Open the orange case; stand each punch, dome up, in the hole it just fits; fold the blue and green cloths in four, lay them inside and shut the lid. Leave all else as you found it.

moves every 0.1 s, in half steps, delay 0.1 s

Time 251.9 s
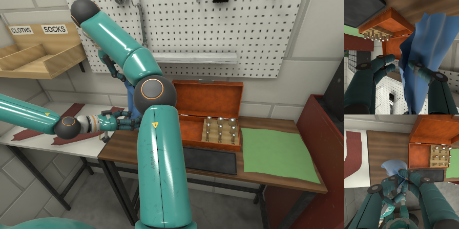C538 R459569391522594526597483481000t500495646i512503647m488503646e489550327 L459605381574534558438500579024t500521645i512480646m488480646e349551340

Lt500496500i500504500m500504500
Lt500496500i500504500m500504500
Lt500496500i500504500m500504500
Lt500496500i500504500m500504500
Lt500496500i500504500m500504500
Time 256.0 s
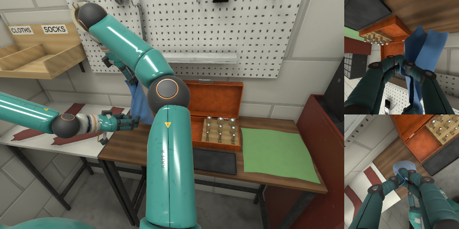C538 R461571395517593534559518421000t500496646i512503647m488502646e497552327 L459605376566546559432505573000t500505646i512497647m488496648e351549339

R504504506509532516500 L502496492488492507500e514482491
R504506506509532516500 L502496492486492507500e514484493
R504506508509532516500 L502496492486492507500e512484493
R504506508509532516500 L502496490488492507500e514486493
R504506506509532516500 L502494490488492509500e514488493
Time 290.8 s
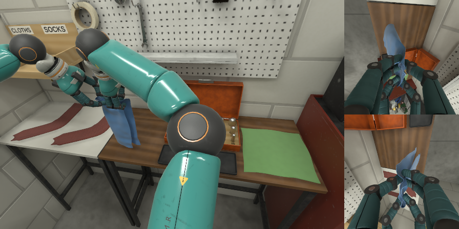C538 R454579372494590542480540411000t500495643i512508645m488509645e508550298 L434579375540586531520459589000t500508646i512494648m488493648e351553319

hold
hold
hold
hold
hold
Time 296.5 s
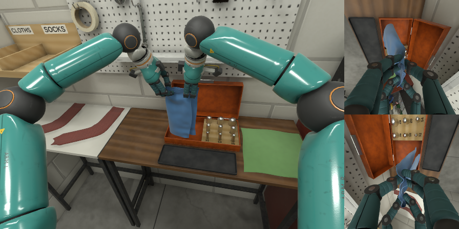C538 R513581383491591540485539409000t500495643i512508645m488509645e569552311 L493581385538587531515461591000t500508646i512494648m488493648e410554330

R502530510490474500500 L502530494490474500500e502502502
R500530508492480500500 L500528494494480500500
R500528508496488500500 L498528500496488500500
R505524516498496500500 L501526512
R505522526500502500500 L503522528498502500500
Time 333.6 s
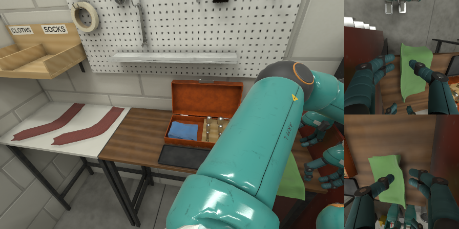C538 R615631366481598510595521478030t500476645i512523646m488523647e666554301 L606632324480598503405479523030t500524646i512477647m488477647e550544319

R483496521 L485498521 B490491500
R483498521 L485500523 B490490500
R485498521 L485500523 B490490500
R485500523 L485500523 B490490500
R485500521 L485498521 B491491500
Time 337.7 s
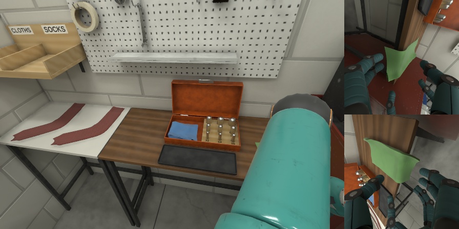C538 R594635319498576565506565424074t500454645i512545646m488545647e665572296 L572645320542538582497410544078t500548646i512453647m488453647e548563316

R499536488508526508500 L506518502522530505500e404562535
R500538492506526508500e472548501 L510516502516522503500e441542515
R500538496506524506500e470532503 L512516501508514502500e476524503
R502524500504514504500e480514505 L510510502e494510500
Re494506502
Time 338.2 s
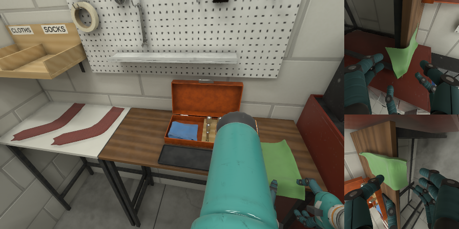C538 R594644317507572569486569429074t500454645i512545646m488545647e659582297 L574649321557529577507405530078t500548646i512453647m488453647e534573321

L500500500500500500500
R500498500 L500498502
R500502502502500498500t500496500i500504500m500504500 L502502502t500503500i500497500m500497500
R509518512512502495500e482496507 L513516511e486510501
R519532525522504491500i500504500e453472522 L521528523t500503500i500496500m500496500e472520503
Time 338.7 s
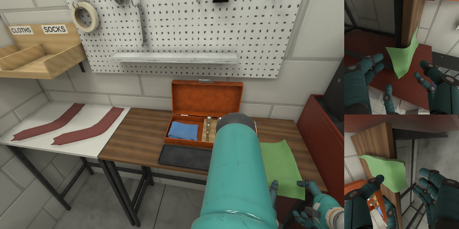C538 R595646317509571570485571431078t500452645i512547647m488547647e657582298 L575650321557528577507405530080t500550646i512452647m488452647e533574321

R518528539527506489500t500495500i500506500m500505500e430454533 L524524539e460516506
R510514546526506491500e425460530 L524514545e454508508
R505504530516504493500e455478516 L516504531e470502505
Ri500501500e484494505
Rt500499500
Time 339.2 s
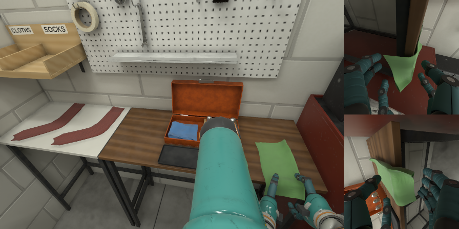C538 R598650326517554582488584447089t500447645i512553647m488552647e643575303 L581655330557528577507405530085t500552646i512449647m488449647e525577322

hold
hold
hold
hold
L498500500
hold
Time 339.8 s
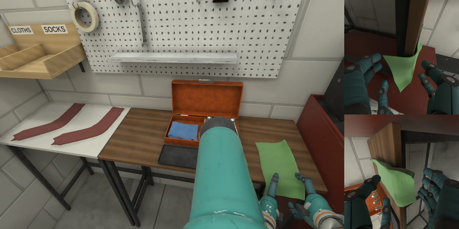C538 R598650326517554582488584447089t500446646i512553647m488552647e643575303 L581654330557528577507405530085t500552646i512449647m488449647e525577322

hold
L500500500
hold
R503500516 L503500512e490498502
R506500542 L506500534e472496505
R506498546t500503500i500498500m500499500 L506494536t500499500i500502500m500502500e466494506
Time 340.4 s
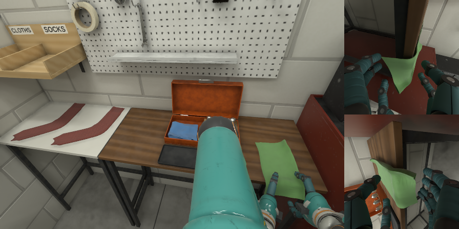C538 R599650330517554582488584447089t500446646i512553647m488552647e644573303 L581654333557528577507405530085t500552646i512449647m488449647e522576323

R503492526t500508500i500495500m500496500 L503486518e472492505
R502488504t500501500i500499500m500500499 L500478498t500497500i500500499m500501500e474494503
R500484494t500506500i500495500m500495500 L498474490t500492500i500503500m500504500e468496504
R498482492t500499500m500497500 L497476486t500498500m500503500e464502502
R497482486t500502500i500496500m500495500 L497480482t500498500i500505500m500505500e464510500
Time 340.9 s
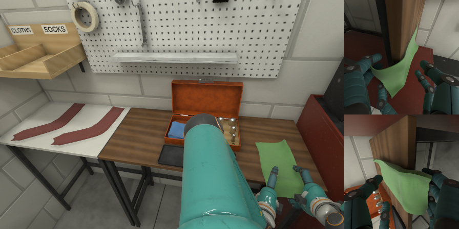C538 R599647332517555582488584447079t500452646i512548647m488549647e645570303 L581649334557529577507405530077t500546646i512452647m488452647e513575324

R497482484t500502500i500495500m500495500 L497480480t500499500i500505500m500505500e470512497
R497484486 L497484482i500505500m500505500e476508497
R500484490t500503500i500495500m500495500 L497484486t500498500i500505500m500505500e484504499
R500486492t500503500i500496500m500496500 L498482492t500497500i500505500m500505500
R498488494t500503500i500495500m500495500 L498484494t500492500i500505500m500505500
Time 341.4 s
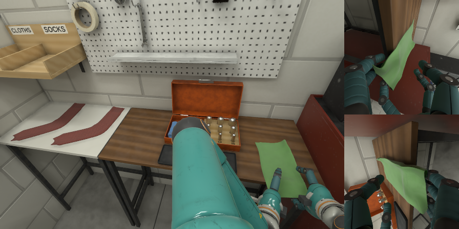C538 R599642329517555582488584447071t500454646i512542647m488542647e645568304 L580644329557529577507405530069t500545646i512459647m488459647e508577323

R498486498t500503500m500496500 L500482496t500496500i500505500m500504500
R500490498t500505500 L500488498t500496500i500503500m500503500
Rt500501500i500499500m500499500 L500494500t500496500i500504500m500504500
Rt500506500i500495500m500495500 Lt500491498i500506499m500507499
Rt500502500i500499500m500499500 Lt500498500i500502500m500502500
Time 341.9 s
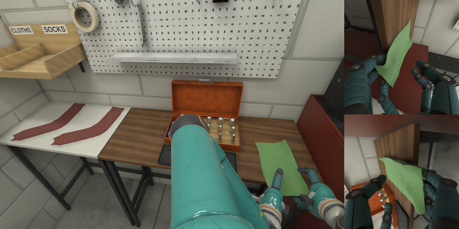C538 R598640329517555582488584447062t500459646i512538647m488538647e646567304 L580641329557528577507405530054t500536646i512465646m488465647e507575324

Rt500505500i500496500m500496500 Lt500501500i500498500m500498500
Rt500500499i500501500m500501500
Rt500499500 Li500498500
Rt500499500i500502500 Lm500499500
Rt500502500i500499500m500499500 Lt500498500i500502500m500502500
R500500498t500504500i500497500m500497500 L500502500t500496500i500503500m500503500
R500502496t500502500 L500504498t500498500i500502500
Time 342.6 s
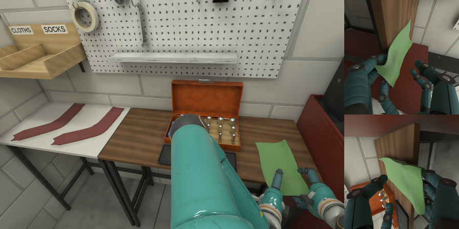C538 R598640328517554582488584447057t500463645i512536647m488536647e646567304 L580641329557528577507405530054t500536646i512465646m488465647e507575324

R498504496t500503500 L500504498t500497500i500502500m500503500
R498504496t500509499i500493499m500493499 L500504498t500491498i500507499m500507499
R500504496t500505500i500495500m500495500 L500504498t500495500i500505500m500505500
R500504496t500501500i500498500m500498500 L500504498t500496500i500505500m500505500
R500504496t500507499i500494499m500494499 L500504498t500498501i500504501m500504501
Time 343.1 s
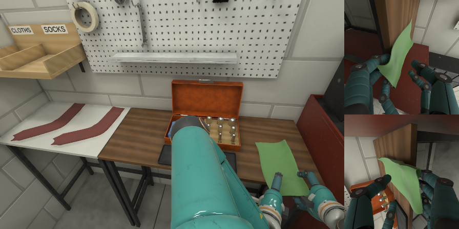C538 R598641327517554582488584447044t500469645i512530646m488531646e645568304 L580642328557528577507405530041t500529645i512471646m488471646e507576323

R500504496t500504500i500495500m500495500 L500506498t500497500i500502500m500502500
R500504496e490496502 Lt500498500i500502500m500502500
R498506496t500503501i500496501m500496501e486490503 L500504498t500498500i500502500m500502500
Rt500504500i500496500m500496500e490494502 L500506498t500492498i500507499m500507499
R500504498t500504500i500495500m500495500 L498506498t500496500i500505500m500505500e492512496
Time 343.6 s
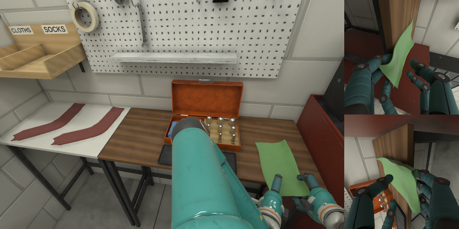C538 R598642326517554582488584447032t500475645i512524647m488524647e643567304 L580644328557528577507405530032t500525645i512475646m488475647e508577323

R500506496t500505500i500495500m500495500 L498506498t500496500i500505500m500505500e488514499
R500504496i500495500m500495500 L500502498t500498501i500504500m500504500e496506498
R498504496t500504500i500495500m500495500 L500504498t500497500i500504500m500505500
R500504496t500504500i500495500m500495500 L500504498t500496500i500504500m500505500
R500506496t500504500i500495500m500495500 L500506498t500496500i500504500m500504500
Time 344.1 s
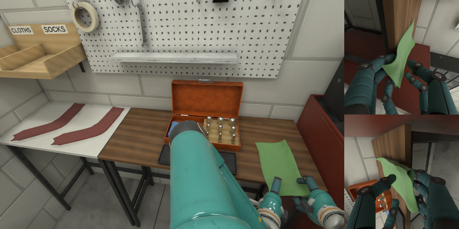C538 R598644325517554582488584447019t500481645i512517647m488517647e642569304 L580645327557528577507405530020t500519645i512482646m488483646e506579322

Rt500504500i500495500m500495500 L500504498t500496500i500504500m500505500
R500502498t500504500 Lt500496500i500504500
Rt500505499i500496499m500496499 L500502500t500499500i500501500m500501500
Rt500502500i500499500m500499500 Lt500494498i500505498m500505498
Rt500503499i500497499m500497499 Lt500496500i500504500m500504500
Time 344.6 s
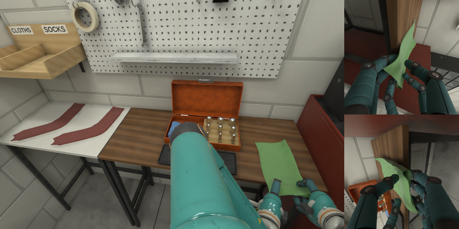C538 R598644325517554582488584447008t500487645i512512646m488512646e642569304 L580646327557528577507405530010t500514645i512486646m488487646e506580322

Rt500501501i500499501m500499501 Lt500497501
Rt500503501i500496501m500496501 Lt500498501i500502501m500503501
Rt500503501i500496501m500496501 Lt500497501i500504501m500504501
Rt500505500i500494500m500494500 Lt500495500m500505500
Rt500505500i500494500m500494500 Lt500495500i500505500m500505500
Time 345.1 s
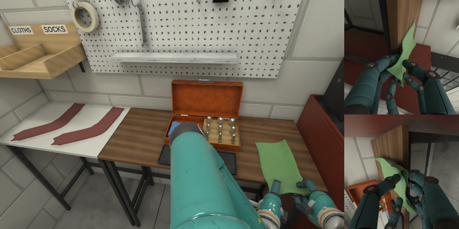C538 R598644325517554582488584447000t500490646i512508647m488508647e642569304 L580646327557528577507405530000t500509646i512491647m488493647e506580322

Rt500506499i500494499m500494499 Lt500494500i500506500m500506500
Rt500507499i500493499m500493499 Lt500494499i500506499m500507499
Rt500508497i500493497m500493497 Lt500498499i500507499
R500500500t500515493i500487494m500487494 Lt500491496i500507497m500509496
Rt500522488i500482491m500481491 Lt500483492i500512494m500514493
Rt500523487i500481490m500481490 Lt500476487i500516491m500519490
Ri500482491 Lt500476487i500517491
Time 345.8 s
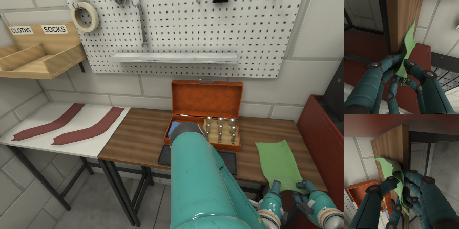C538 R597644325517554582488584447000t500492646i512505648m488506648e642569304 L580646327558528577507405530000t500508647i512495647m488494648e507580322

Rt500522488
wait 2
R502482502498500502500 L498482502496500500500
R502464506494500502500 L498464506490500502500
R502454510490498502500 L500454510484498505500
R504456510486498505500e532440494 L501452512480498505500
R507452514484500507500 L501450514478500505500
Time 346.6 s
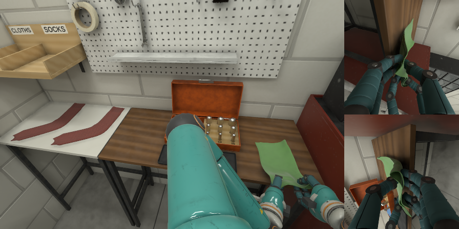C538 R598637326515559579487581442000t500492646i512505648m488506648e647560304 L580638328557536574509408538000t500508647i512495647m488494648e503568324

R505450514484500505500 L501450516476500507500
R505448516484498505500 L501448518476498507500
R505446516484498507500 L501446518478498505500i500516492e479406489
R505446518484498507500 L501442518478500505500e479404483
R505444518484498505500 L501442520476500505500
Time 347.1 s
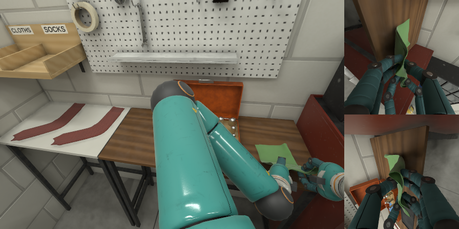C538 R598623330510571570483570431000t500492646i512505648m488506648e658544299 L581624333554553565513418556000t500508647i512495647m488494648e497544322

R505444518484498505500e531444473 L501444520476498507500
R505438520486498507500e529444469 L501438522476498507500
R505440520484498507500e527452469 L503438522476500505500
R505440520484500505500 L501440522476500505500
R505436520484500505500 L501438520476498507500
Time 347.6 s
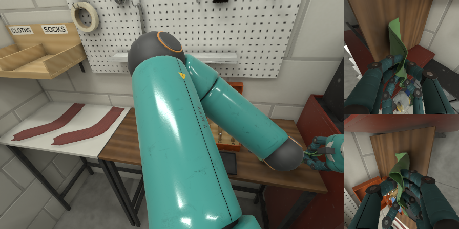C538 R599608335505581559482558421000t500492646i512505648m488506648e665531291 L582609337551569551517434573000t500508647i512495647m488494648e493520313

R505440518484498505500 L501438518478498507500
R505448514488498505500 L503446516480500505500
R505456512490498504500 L501456514484500503500
R505460512490500504500 L499458514486498503500e524448459
R504458510490500504500 L501456514486498505500e505470474
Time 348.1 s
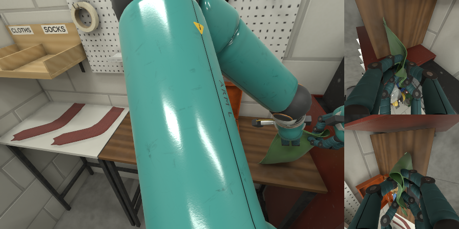C538 R600595338500587549481548415000t500492646i512505648m488505648e668526287 L583596341548579539519447583000t500508647i512495647m488494648e498504302

R504454510490498502500 L501452512484498505500
R504450510490498502500 L500452510484500505500
R502444510490500502500e499478488 L498446510486500505500
R502442510492500502500e495476488 L498444508488500503500
R502462504 L498464504
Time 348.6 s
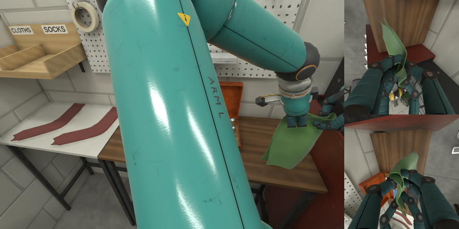C538 R600581341497592540480538410000t500492646i512505648m488505648e668520283 L583581344544585528520460590000t500508647i512495647m488494648e493503300

R502486500 L498486502
L498502500498500502500
R502500502
hold
hold
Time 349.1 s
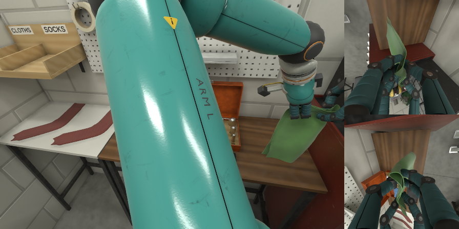C538 R600578341496592539480537409000t500492646i512505648m488505648e668520283 L583578344544586525521463590000t500508647i512495647m488494648e492503300

hold
hold
hold
hold
hold
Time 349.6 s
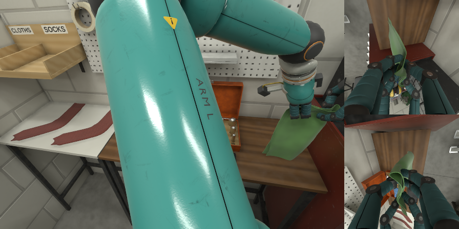C538 R600578341496592539480537409000t500492646i512505648m488505648e668520283 L583578344544586525521463590000t500508647i512495647m488494648e492503300

B500501500
B501504500
B502508500
B502512500
B502515500
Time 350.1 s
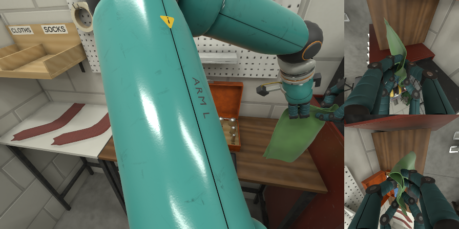C538 R599578341496592539480538410000t500492646i512505648m488505648e666520284 L582578344544586526521463590000t500508647i512495647m488494648e491503301

B503518500
B503521500
B504524500
B505527501
B505530501
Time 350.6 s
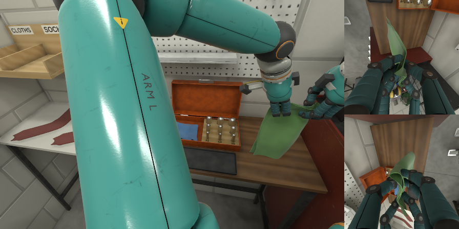C538 R587578345496592539480538409000t500492646i512505648m488505648e653520288 L570578348544586526521463590000t500508647i512495647m488494648e478503305

B505532500
B505533500
B506534500
B506536500
B506537500
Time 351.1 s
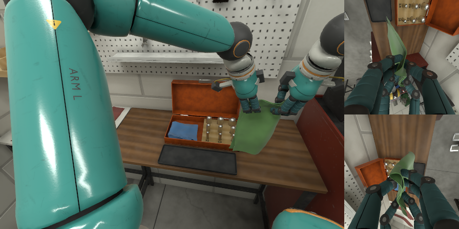C538 R572578350496592539480538409000t500492646i512505648m488505648e639520293 L555578353544586526520463590000t500508647i512495647m488494648e464503310

B506538501
B506539501
B506539500
B506538500
B507537500
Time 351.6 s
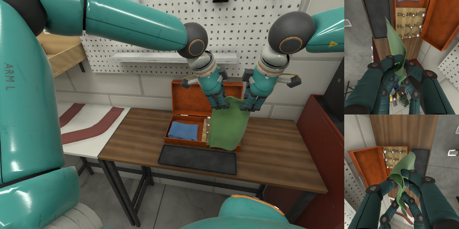C538 R549578358496592539480537409000t500492646i512505648m488505648e615520301 L532578361544586526520463591000t500508647i512495647m488494648e439503318

B506536500
B506535500
B506534501
B505532501
B504529500
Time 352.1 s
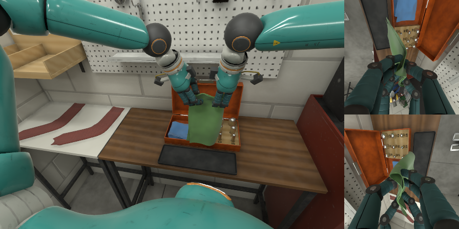C538 R530578364496592539480537409000t500492646i512505648m488505648e596520307 L513578367544586526520463591000t500508647i512495647m488494648e421503324

B504527500
B504524500
B504521500
B503519500
B503516500
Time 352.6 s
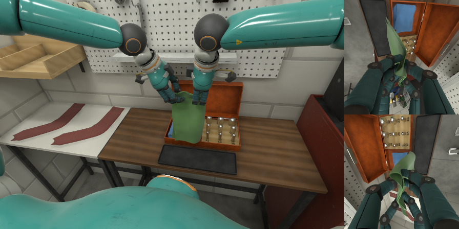C538 R518578368496592539480537409000t500492646i512505648m488505648e586520311 L501578371544586526520463591000t500508647i512495647m488494648e410503327

B502512500
B501508500
B501505500
hold
hold
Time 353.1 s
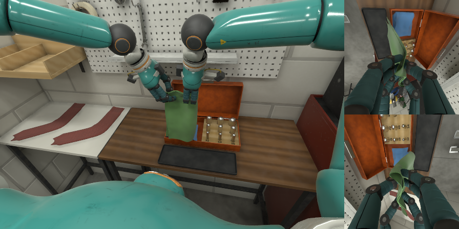C538 R512578370496592539480538409000t500492646i512505648m488505648e580520313 L495578373544586526520463591000t500508647i512495647m488494648e404503329

L498502502
hold
hold
hold
R500500500 L500500500500500500500
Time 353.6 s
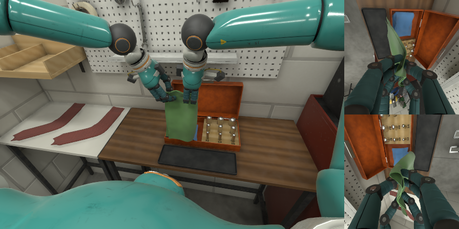C538 R512578370496592539480537409000t500492646i512505648m488505648e580520313 L495578373544586526520463591000t500508647i512495647m488494648e405503329

hold
hold
hold
hold
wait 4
R507502518 L505502520
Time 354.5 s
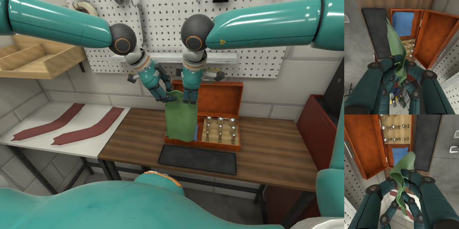C538 R512578370496592539480538409000t500492646i512505648m488505648e580520313 L495578373544586526520463591000t500508647i512495647m488494648e404503329

R516504535 L510506538
R518508543498500500500 L514510543498500500500
R518512543496502502500 L514512541496500502500e523520523
R514520535496502502500 L512520535496500502500e523518521
R509524526496500500500 L507524528496500500500
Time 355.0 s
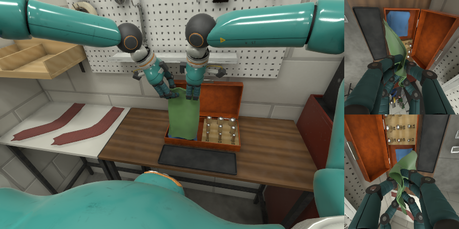C538 R516580380496593537479535409000t500492646i512505648m488505648e579524316 L499580382544587524521464591000t500508647i512495647m488494648e410509335

R507530518 L503530518
R503528514 L501528514
R505524518502500500500 L501522518502500500500
R507514524504500500500 L503514524504500500500
R508510536508500498500 L506508536508500500500
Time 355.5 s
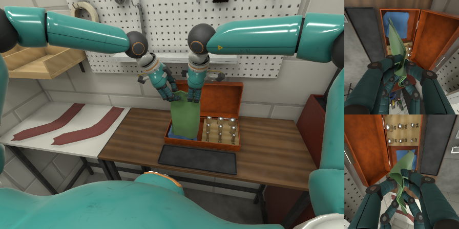C538 R517586384496593536480535408000t500492646i512505648m488505648e578527318 L500587387544587523521466592000t500508647i512495647m488494648e411513339

R508510546512500497500 L506508546512500497500e516508507
R508512550514500497500 L506510552514500497500
R510510552516500497500 L508510552516500497500
R510520550514500497500 L506520550514498497500
R510520546514500497500 L506520546514498497500
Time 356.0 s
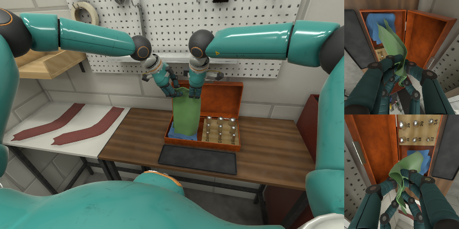C538 R519589396498589545481544412000t500492646i512505648m488505648e576530321 L502589399546583532520456587000t500508647i512495647m488494648e415517342

R507514530 L503514530
hold
hold
hold
hold
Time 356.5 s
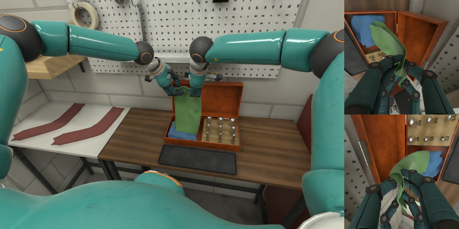C538 R520591402499586551481550415000t500492646i512505648m488505648e575533322 L503592406546581537519450585000t500508647i512495647m488494648e418520344

L500500502500500500500
L498500500
hold
hold
hold
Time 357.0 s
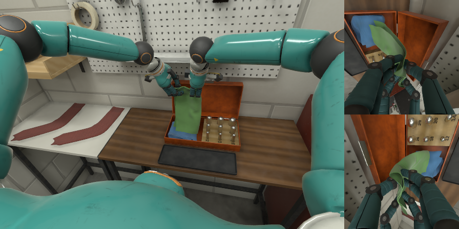C538 R520592403499586551481550415000t500492646i512505648m488505648e575533322 L503592406547580537519450585000t500508647i512495647m488494648e417520344

R502496498 L498496498
R499482488494500500500 L497482488494500500500
R497466474490500502500 L495466474488500503500e490484490
R494464460488502503500e505472486 L492464460488500503500e487474485
R494472450486502503500 L490472450486500503500e483474483
R493482446486500503500 L489482446486500503500
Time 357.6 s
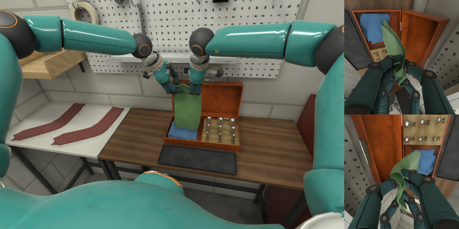C538 R519586396498590544480543412000t500492646i512505648m488505648e576528320 L502586399546584531520457588000t500508647i512495647m488494648e415516341

R493492446486500503500 L489490446486500505500
R494500452488500503500 L492500452488500505500
R496504462490500502500 L492504460490500502500
R497508474492500502500 L493506472492500500500
R499508484494500500500 L495506484494500500500
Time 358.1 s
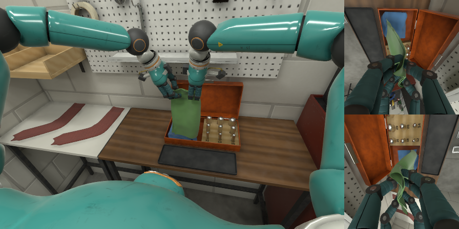C538 R517585383495594535479533408000t500492646i512505648m488505648e578526318 L500585386543587522521467592000t500508647i512495647m488494648e411513339

R500506492496500500500 L498506494
hold
hold
L498500498
hold
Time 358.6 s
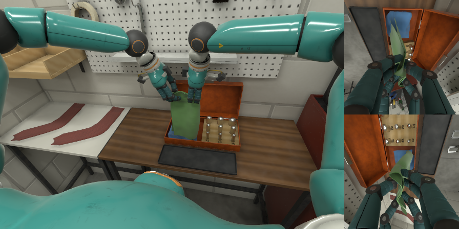C538 R516585382495594533479531407000t500492646i512505648m488505648e578527318 L499586385543588520521469593000t500508647i512495647m488494648e411514339

hold
hold
hold
hold
hold
